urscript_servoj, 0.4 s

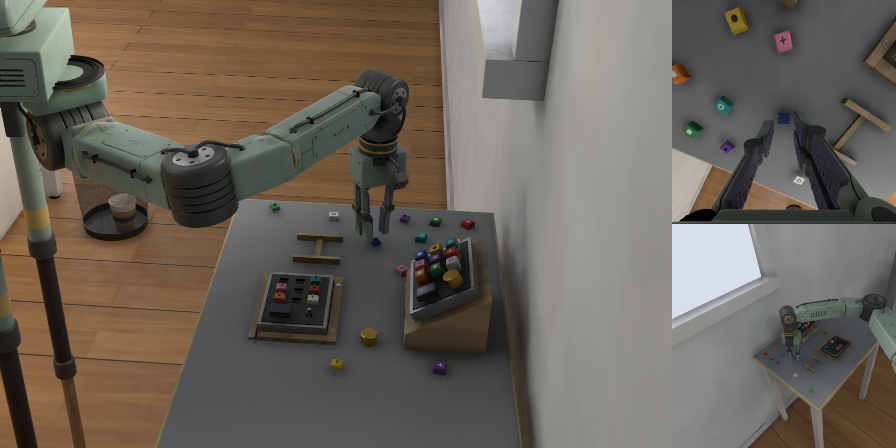R joints 54 97 -84 101 98 -94 -66, 730 -23 841, 0 1 -100, -91 -40 0, 26. Torso joints 590. Base. Camera 603 -1417 1694, 4 85 -52, 100 -3 2
servoj([0.9407, 1.6938, -1.4729, 1.7684, 1.7176, -1.6390, -1.1483])
rq_move(200)
set_torso([0.590])
set_base([0.000, 0.000, 0.0000])

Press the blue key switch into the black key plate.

servoj([0.9421, 1.6728, -1.4904, 1.7752, 1.6938, -1.6240, -1.1417])
